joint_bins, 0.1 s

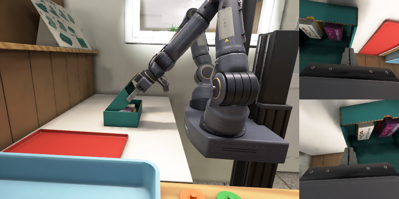R joints 2 14 14 136 -115 27 111, 442 -176 136, 67 2 -74, 0 100 2, 2. L joints -83 43 -54 127 -66 9 105, 434 35 136, 66 2 -75, -6 100 -2, 2. Torso joints 501. Base. Camera 287 765 323, 8 -97 -25, -100 -9 3

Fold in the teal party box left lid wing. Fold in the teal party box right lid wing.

129 128 128 128 126 128 130 0 128 128 128 128 128 128 128 0 128 128 128 128
